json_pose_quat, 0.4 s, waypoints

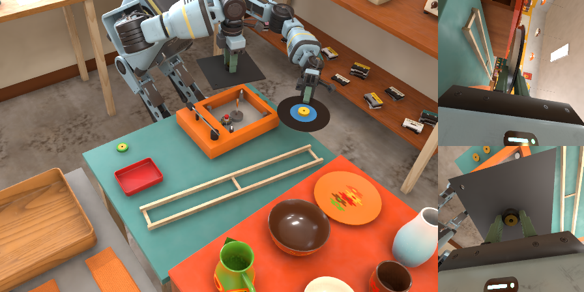R 544 -221 257, 1 0 -100, 88 -47 1, 35. L 765 -73 132, 43 -90 -1, 1 0 100, 13. Camera 1231 -1097 1030, -44 54 -72, 75 66 3
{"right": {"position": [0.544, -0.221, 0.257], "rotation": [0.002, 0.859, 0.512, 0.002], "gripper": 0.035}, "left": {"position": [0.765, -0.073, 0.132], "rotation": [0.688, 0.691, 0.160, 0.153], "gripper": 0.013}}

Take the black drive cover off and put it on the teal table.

{"right": {"position": [0.491, -0.299, 0.326], "rotation": [0.002, 0.949, 0.315, 0.003], "gripper": 0.025}, "left": {"position": [0.764, -0.073, 0.134], "rotation": [0.692, 0.687, 0.159, 0.154], "gripper": 0.000}}
